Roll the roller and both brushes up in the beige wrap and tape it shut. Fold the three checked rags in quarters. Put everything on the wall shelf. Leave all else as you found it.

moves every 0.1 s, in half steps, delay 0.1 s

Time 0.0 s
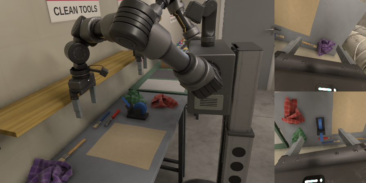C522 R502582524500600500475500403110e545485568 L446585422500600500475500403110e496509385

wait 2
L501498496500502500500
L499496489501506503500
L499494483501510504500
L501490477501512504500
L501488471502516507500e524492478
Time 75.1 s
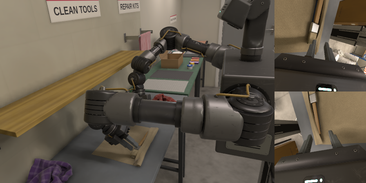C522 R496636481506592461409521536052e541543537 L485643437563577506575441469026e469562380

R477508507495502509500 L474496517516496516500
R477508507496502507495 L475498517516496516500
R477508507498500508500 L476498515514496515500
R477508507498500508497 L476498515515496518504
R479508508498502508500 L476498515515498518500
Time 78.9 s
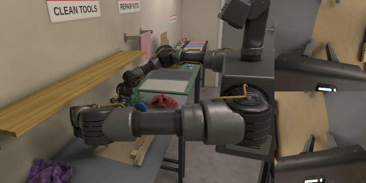C522 R461654492478581446407500538038e536568536 L446653458522581554593500462038e468575373

L497504501
hold
hold
hold
hold
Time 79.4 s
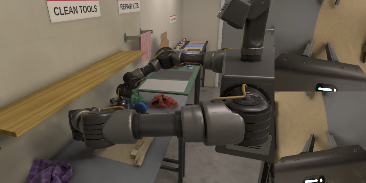C522 R460654492477580444407500538038e536569536 L445654459522580556593500462038e468575373

hold
hold
L501500498
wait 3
R500502500 L500502500
R500504500
R502506501 L500504500
R500506500 L500504500
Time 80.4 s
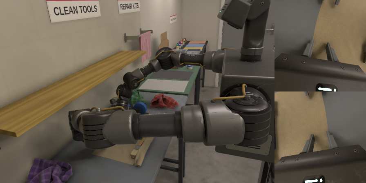C522 R460655492477580444407500538038e536569536 L445655459522580556593500462038e468576373

R500506500 L502504501
R501506498 L500504500
R501506498 L500504500
R500506500 L500504500
hold
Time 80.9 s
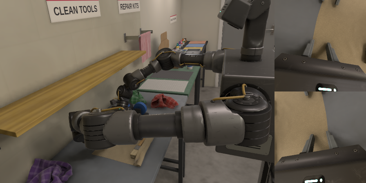C522 R460656492477580444407500538038e535570535 L445656459522580556593500462038e468577373

L500504500
R503506499500500500495 L500506500501500498494
L503506499
R505508497501500498490 L504506499500500500490
R505506497 L505506497
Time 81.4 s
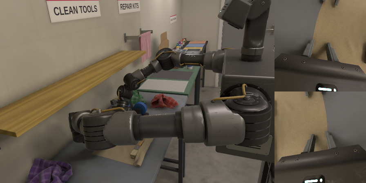C522 R461656492477580444407499538028e536570536 L445656459522579556593501462038e468577373

R507506498501500498495 L505506497498500499490
R507508498 L505506497
R507506498500500500496 L505506497
R507506498 L506506496498500499490
R504506499501500498495 L506506496498500499490
